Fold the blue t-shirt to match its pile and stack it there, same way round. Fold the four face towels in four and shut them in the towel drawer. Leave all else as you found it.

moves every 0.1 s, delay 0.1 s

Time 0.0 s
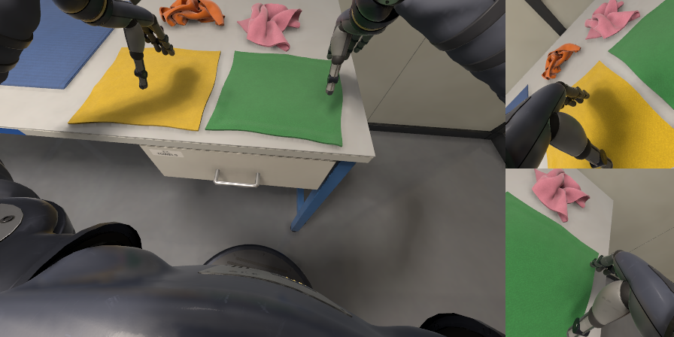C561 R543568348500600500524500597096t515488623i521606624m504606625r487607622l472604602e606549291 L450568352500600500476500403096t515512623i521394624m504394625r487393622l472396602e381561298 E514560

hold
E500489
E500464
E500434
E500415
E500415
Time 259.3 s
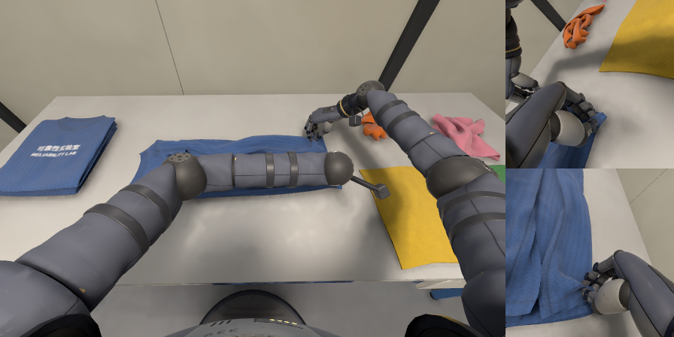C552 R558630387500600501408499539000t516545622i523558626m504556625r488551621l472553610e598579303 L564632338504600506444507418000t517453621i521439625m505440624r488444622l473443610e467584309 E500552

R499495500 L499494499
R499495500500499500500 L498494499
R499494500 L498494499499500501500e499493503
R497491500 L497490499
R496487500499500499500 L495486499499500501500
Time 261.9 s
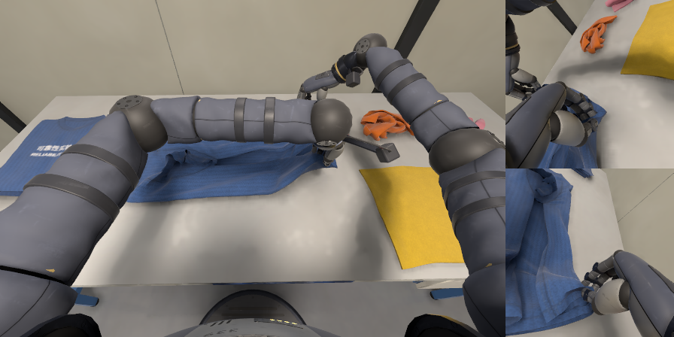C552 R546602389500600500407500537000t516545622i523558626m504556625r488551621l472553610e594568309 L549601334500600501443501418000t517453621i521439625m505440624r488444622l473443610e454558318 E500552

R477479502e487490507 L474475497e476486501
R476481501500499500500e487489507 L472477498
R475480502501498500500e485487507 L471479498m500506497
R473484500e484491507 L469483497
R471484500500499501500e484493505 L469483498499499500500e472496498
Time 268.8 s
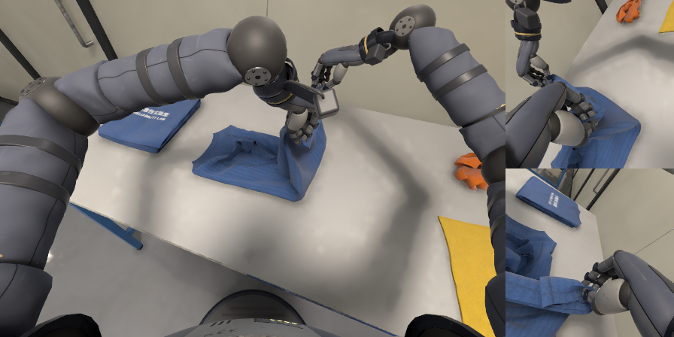C552 R548581384487599511423483562000t517545622i523558626m504556625r488551621l472553610e610565299 L524577329500600500422500438000t517453621i521439625m504441624r488444622l473443610e428550317 E500552

R474507508502499502500 L473507508500498500500
R475508508502499502500 L473508509
R476508508502500502500 L474509509500499501500
R476509507502500502500 L474509508500498501500
R476510507 L475510508500498500500
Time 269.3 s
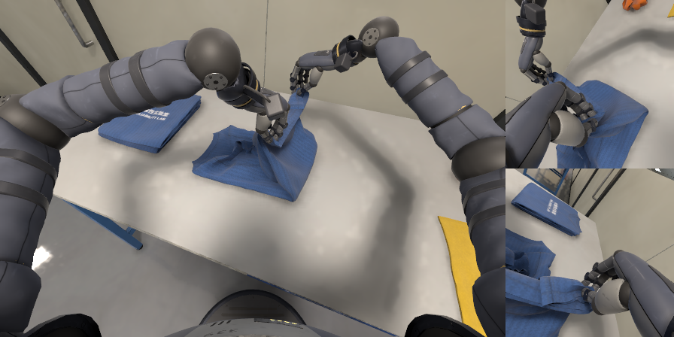C552 R534585388483598514423478560000t517545622i523558626m504556625r488551621l472553610e602568304 L510581334499600500424500436000t517453621i521439625m504441624r488444622l473443610e414554313 E500552

R476511507501499501500 L475511508
R476511507502499502500e486504507 L475512508500499500500e476505488
R477512507502500502500e487504506 L475513508500498500500
R477512507 L476513508500498500500
R478514506501500501500 L476514507
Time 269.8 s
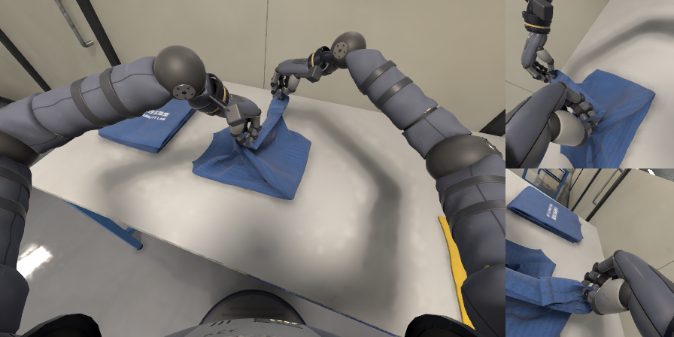C552 R521592392480597516423475559000t517545622i523558626m504556625r488551621l472553610e594570308 L496588339500600500426500433000t517453621i521439625m504441624r488444622l473443610e402558306 E500552

R478514506502500502500 L477516507500499500500
R479515506 L478517507500498500500
R480517505501500501500 L479518507
R481518505501500501500 L480520506500499501500
R482518505501500501500 L481521506500498500500
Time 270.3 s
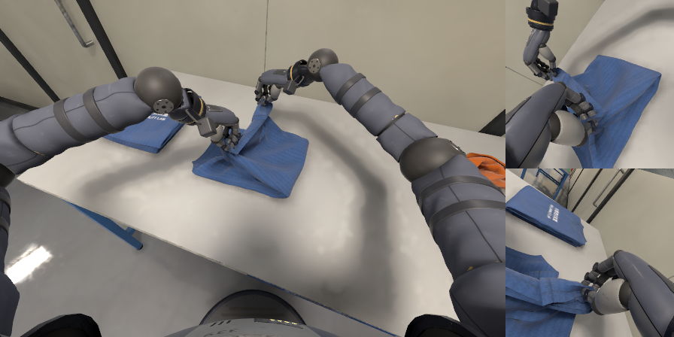C552 R509600396478596517424472558000t517545622i523558626m504556625r488551621l472553610e585575311 L483598343500600500427500431000t517453621i521439625m504441624r488444622l473443610e392563298 E500552

R483519505501500501500 L482522506
R484520504501500501500 L483522505500499500500
R484520504 L484523505
R485520503501500501500 L485523505500499500500
R487518502 L487521504
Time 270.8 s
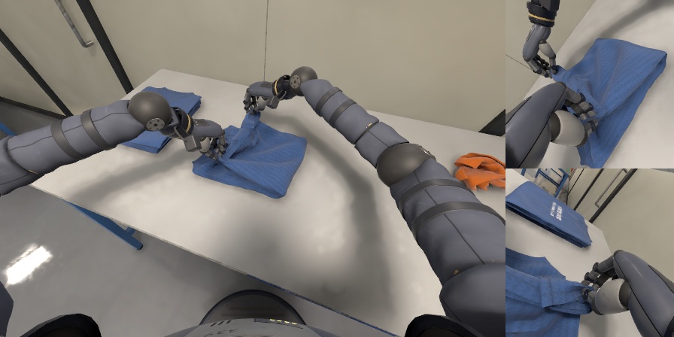C552 R500611398476595518424470558000t517545622i523558626m504556625r488551621l472553610e576579312 L474610346500600500429500430000t517453621i521439625m504441624r488444622l473443610e387568292 E500552

R490514503 L489517503
R493511502 L493513502500499500500
R495508501 L495509501
R498504500
L499501500
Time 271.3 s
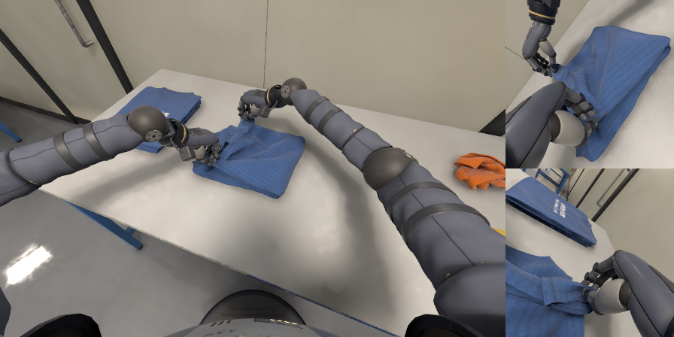C552 R496618399476595519424469558000t517545622i523558626m504556625r488551621l472553610e570582312 L470618347500600500430500429000t517453621i521439625m504441624r488444622l473443610e384571288 E500552

hold
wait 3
R499501500 L499501500
R499503499 L498503499
R498505499 L497505499
R498506499 L497506499
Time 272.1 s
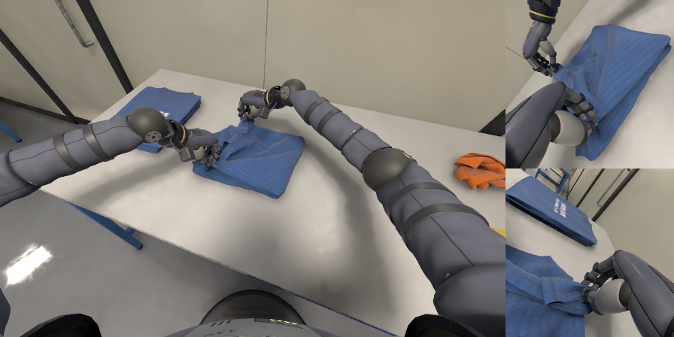C552 R495619399476595519424469558000t517545622i523558626m504556625r488551621l472553610e570583312 L469618347500600500430500429000t517453621i521439625m504441624r488444622l473443610e384571288 E500552

R497507498499500499500 L496508499
R496508498 L496510499
R495509498 L495510498e497498497
R496510498499500499500e498500500 L495510498e497499497
R497508498 L496508499
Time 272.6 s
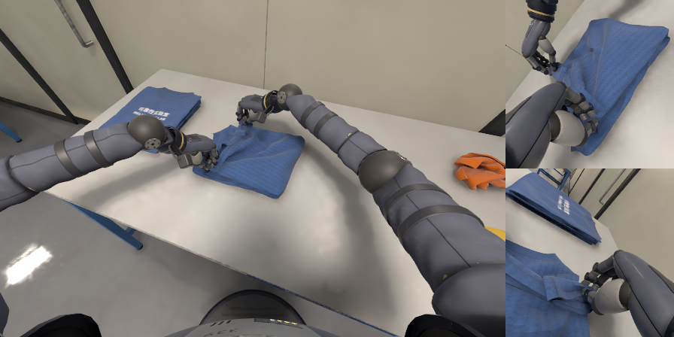C552 R494623398477596518424471558000t517545622i523558626m504556625r488551621l472553610e568584311 L467623347500600500430500429000t517453621i521439625m504441624r488444622l473443610e383572286 E500552

R497506499 L496507499
R498506499 L497505499
R499504499500500499500 L498504500
hold
hold
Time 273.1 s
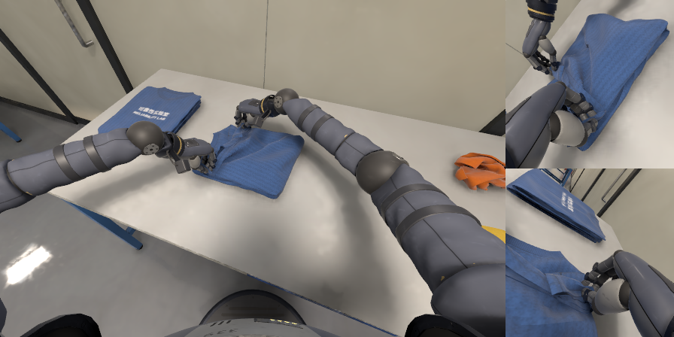C552 R492626398478596517424472559000t517545622i523558626m504556625r488551621l472553610e567584312 L465626346500600500430500429000t517453621i521439625m504441624r488444622l473443610e382573284 E500552

hold
R499500500
R498500501500500501500t502520491i497484494m501493497r500501500l500501500 L499500500t502482491i499517494m500506498
R498500501t500506497i498492497m501498499r500504500l500505500 L498500500t501489495i500514496m500504499l500499500
R498500501501500501500t499492502i499500499m500503500r500508500l499507500 L498499500t499503501i500506498m500501500r500496500l500495500
R497500501t499487502i499503499m500506500r500508500l500508500 L498499500t498513503i501500500m500498501r500494500l500494500
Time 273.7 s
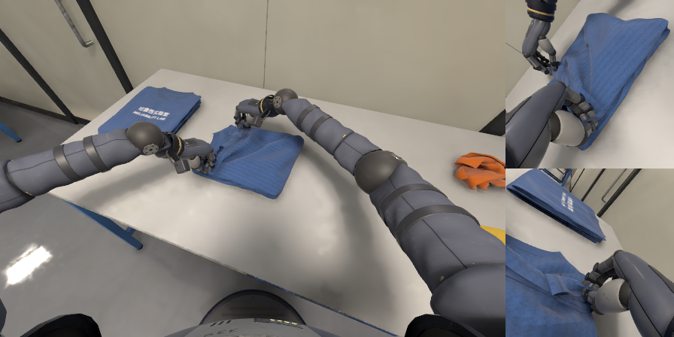C552 R492626398478596517424472559000t516545622i522558626m504556625r488553621l472555610e567584312 L465626346500600500430500429000t517454621i520439626m504441624r488444622l473443610e381572284 E500552

R497500501t499488502r500506500 L498499501t498515503i500498499m500497500r500494500l500494500
R498499501t499486501i500506500m500506500r500506500l501507500 Lt499516502i500494500m500495500r500494500l500495500
R498499501501500501500t500489501r500505500 L499500501t500507501i500496500m500497500r500497500
R498500501t500488500i500505500m500504500r500506500l500506500 L499500500t500505500i500495500m500496500r500496500l500495500
Rt500490500i500505500m500504500r500505500l500505499 L498500500t500503500i500496500m500496500r500496500l500495500
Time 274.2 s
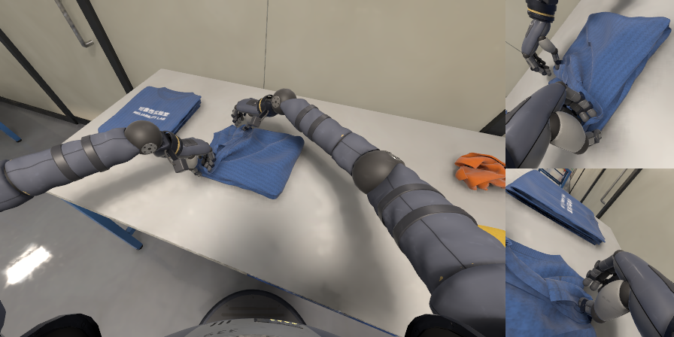C552 R490626399476595519424470558021t515528624i521564625m504564625r488564621l473566610e566584312 L464626347500600500430500429021t515472624i521436625m504436625r488435622l473434610e381572284 E500552

R499500501500500501500t501492500i500505501m500504501r500504500l500504500 L498499500t500504500i500496500m500495500r500495500l500495500
R498500502t501492500i500505501m500506501r500505500l500505500 L498499501t500503500i500496500m500496500r500496500l500496500
R497500501501500501500m500504500 Lt500504500i500496500m500496500r500496500l500496500
R498499501t500494500i500505500m500505500r500505500l500505500 L499500501t500504500i500496500m500496500r500496500l500496500
R498500501 L498500501t500504500i500496500m500496500r500496500l500496500
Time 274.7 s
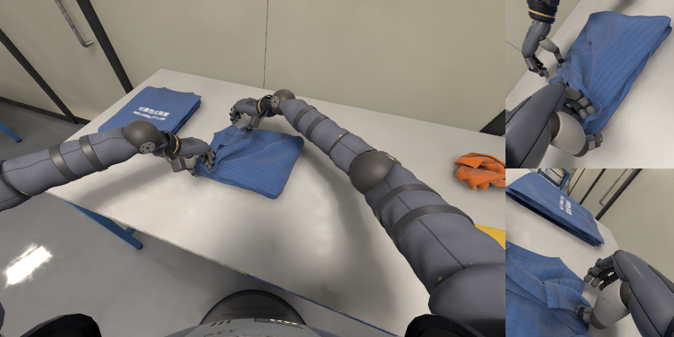C552 R489626399475595519425468558040t515516624i521571626m504571626r488571621l473573609e564585312 L463626347500600500430500429031t515476624i521430625m504430625r488429622l473427610e381572283 E500552

R497500501501500501500t501497500r500503500l500503500 L497499501t500504500m500497500
R495499502501500502500t501499500m500501500 L494498501
R494499503502500502500t501500500i500501500m500501500 L492498502i500498500m500498500r500499500l500499500
R492499503502500503500t501501501 L490498503
R492499503502500503500t501502501m500501500r500501500l500501500 L490498503r500499500l500499500
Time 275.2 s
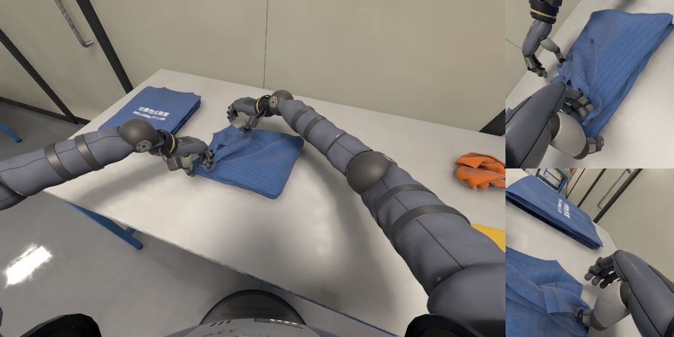C552 R487625401473594521425465557046t515513624i521575626m504575626r488575621l472577610e562585312 L460625348500600500430500429041t515481624i521426625m504425625r488425622l473423610e380571282 E500552

R492498503502500503500t501503500 L490497503
R492498503503500503500i500501500m500501500r500501500l500501500 L489497503t500501500i500499500m500499500r500499500l500499500
R492499503503501503500 L490498503
R493497503i500501500m500501500r500501500l500501500 L490497502t500502500r500499500l500499500
R498488498500500500500t499500500 L489489500
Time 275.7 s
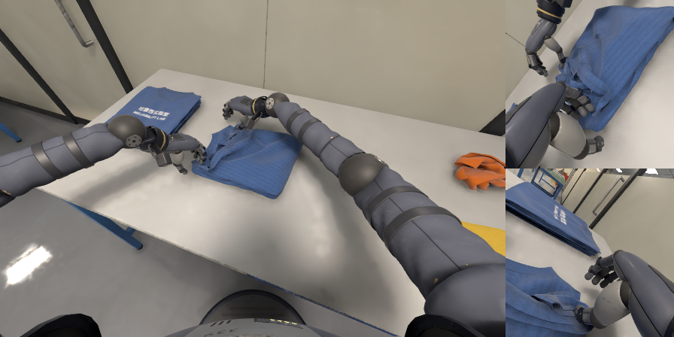C552 R482624402468591525428459556044t516516624i521576626m504576626r488576621l472578610e558586311 L455624349500600500430500429043t515482624i521424625m504424625r488424622l473422610e378570280 E500552

R503478492499500498500i500501500m500501500r500501500l500501500 L489481497i500499500m500499500r500499500l500499500
R506474489498500497500 L491477495
R506474489497500497500t500499500i500501500m500501500r500501500l500501500 L491477495r500498500l500498500
R506475490497500497500e516485504 L490477496
R506475490497500497500i500501500m500501500r500501500l500501500e515484504 L489478497t501501500i500499500m500499500
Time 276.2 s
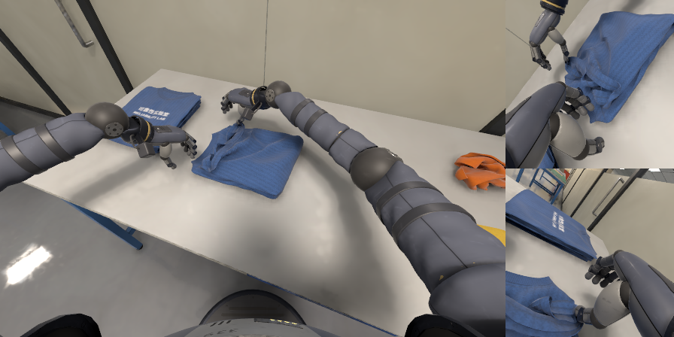C552 R483614399471593523427463557046t515516624i521577626m504577626r488578621l472579610e565582313 L449615348500600500430500429046t514483624i521423625m504423625r488422622l473420610e374566276 E500552

R506474489497500497500r500501500e513486503 L490478497
R506476490498499497500e510487503 L491479496t500501500
R503485494499499498500 L495487497
L498496499
hold
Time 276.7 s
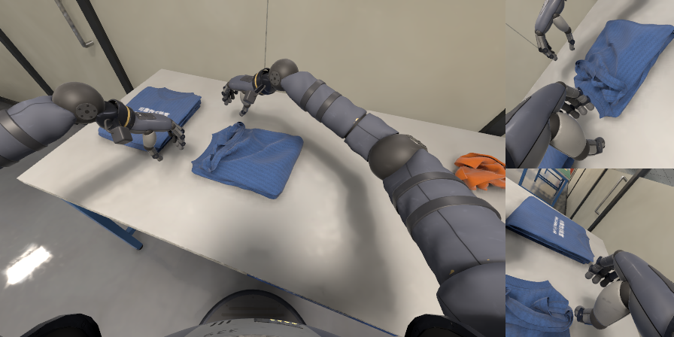C552 R487602394476595520425469558047t515516624i521578626m504578626r488579621l472580610e571575315 L444604346500600500430500429047t515484624i521422625m504422625r488421622l473419610e372562272 E500552

hold
hold
hold
R500499499
hold
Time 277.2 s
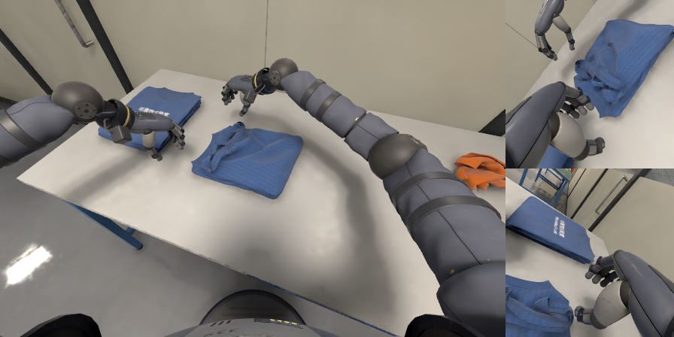C552 R486602394476595519425469558047t515516624i521578626m504578626r488579621l472580610e571575314 L444604346500600500430500429047t515484624i521422625m504422625r488421622l473419610e372561272 E500552

hold
R500499500
R500495500e499495500 L500495500e500493500
R500487500e500487500 L500487500e500485500
R500479500e500480501 L500479500e500480500
R500474499e500477501 L500475499e500479500
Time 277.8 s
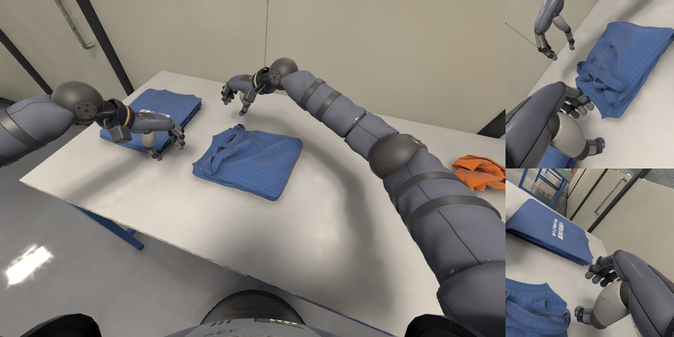C552 R486602393476595519425469558047t515516624i521578626m504578626r488579621l472580610e571576314 L444604346500600500430500429047t515484624i521422625m504422625r488421622l473419610e372562272 E500552

R500475499e500477500 L500475499e500478500
R500477500e500477500 L500477500e500478500
R501479500e500478500 L500478500e500478501
R500482500e500480500 L500482500e500479500
R500489500e500486499 L500489500e500484500
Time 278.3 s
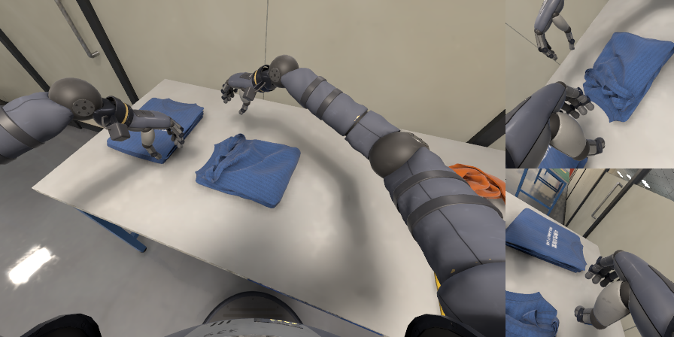C552 R486600393476595519425469558047t515516624i521578626m504578626r488579621l472580610e571576315 L444603346500600500430500429047t515484624i521422625m504422625r488421622l473419610e372562272 E500552

L500496500
hold
hold
R500499500
hold
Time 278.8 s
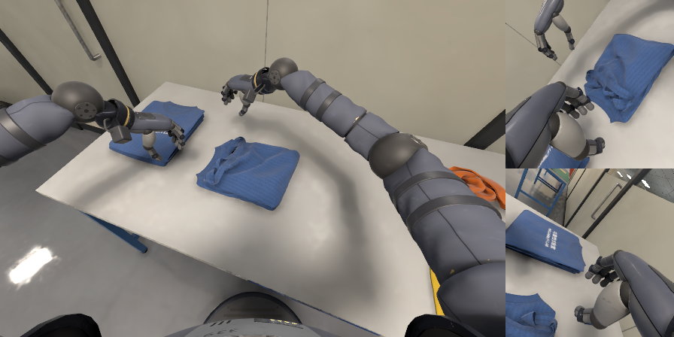C552 R486602393476595519425469558047t515516624i521578626m504578626r488579621l472580610e571575314 L444604346500600500430500429047t515484624i521422625m504422625r488421622l473419610e372561272 E500552

B500500502
B500500507
L500500500 B500500514
B500500522
L499500499 B500500529
R498500499 B500500535
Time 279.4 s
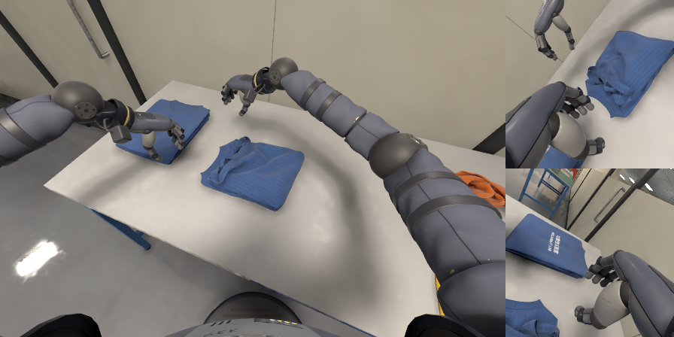C552 R486602393475595519425469558047t515516624i521578626m504578626r488579621l472580610e571575314 L444604346500600500430500429047t515484624i521422625m504422625r488421622l473419610e372561272 E500552

B500500541
L499500500 B500500548
B500500554
R499499500 B500500559
B500500564
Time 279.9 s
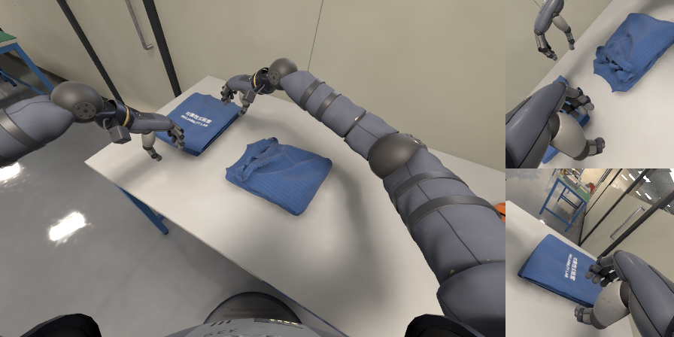C552 R486602393475595519425469558047t515516624i521578626m504578626r488579621l472580610e571575314 L444604346500600500430500429047t515484624i521422625m504422625r488421622l473419610e372561272 E500552

L500499499 B500500568
B500500572
B500500575
L499500499 B500500578
R499500499 B500500581
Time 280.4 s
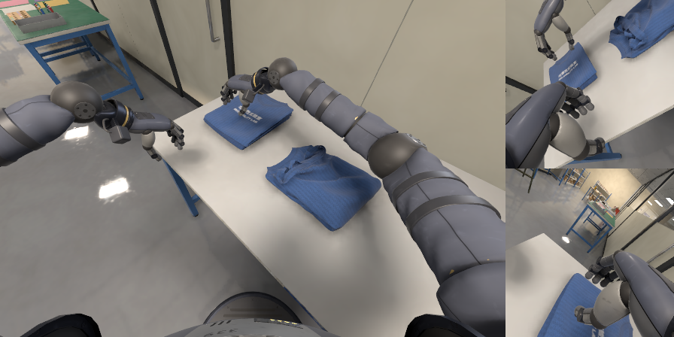C552 R486602393476595519425469558047t515516624i521578626m504578626r488579621l472580610e571575314 L444604346500600500430500429047t515484624i521422625m504422625r488421622l473419610e372561272 E500552

B500500582
B500500583
B500500583
B500500583
B500500582
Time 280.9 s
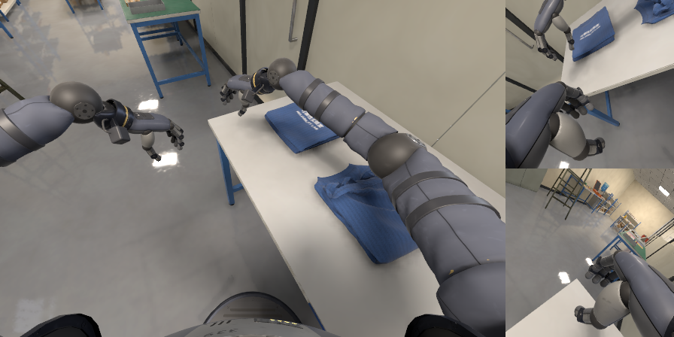C552 R486602393476595519424469558047t515516624i521578626m504578626r488579621l472580610e571575314 L443604346500600500430500429047t515484624i521422625m504422625r488421622l473419610e372561272 E500552

B500500580
B500500578
R501499500 B500500575
B500500571
L501499500 B500500566
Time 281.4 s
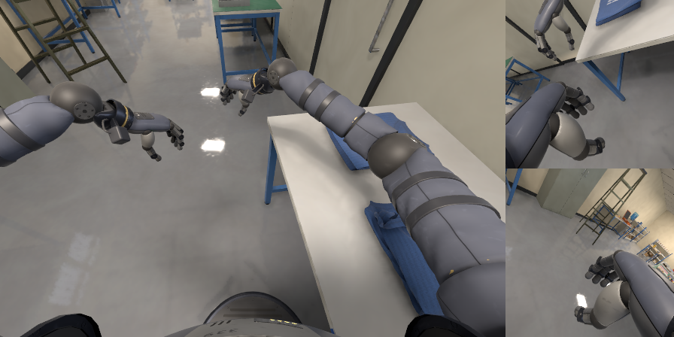C552 R486602393476595519424469558047t515516624i521578626m504578626r488579621l472580610e571575314 L443604346500600500430500429047t515484624i521422625m504422625r488421622l473419610e372561272 E500552

B500500562
B500500557
B500500552
L501500500 B500500546
R502500500 B500500539
